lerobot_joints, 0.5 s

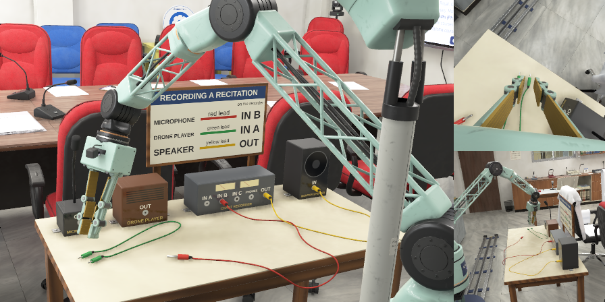R joints -28 47 85 27 51 -107, 753 530 83, -17 32 -93, 89 47 0, 28. Torso joints 21. Base. Camera -740 888 780, 85 -44 -29, -44 -90 5
{"j1.pos": -28.5, "j2.pos": 47.0, "j3.pos": 84.7, "j4.pos": 27.2, "j5.pos": 51.4, "j6.pos": -107.0, "grip.pos": 16, "t1.pos": 20.7, "forward.pos": 0.0, "left.pos": 0.0, "turn_left.pos": 0.0}

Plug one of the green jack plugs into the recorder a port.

{"j1.pos": -28.4, "j2.pos": 47.9, "j3.pos": 85.7, "j4.pos": 28.5, "j5.pos": 49.1, "j6.pos": -107.1, "grip.pos": 16, "t1.pos": 20.6, "forward.pos": 0.0, "left.pos": 0.0, "turn_left.pos": 0.0}
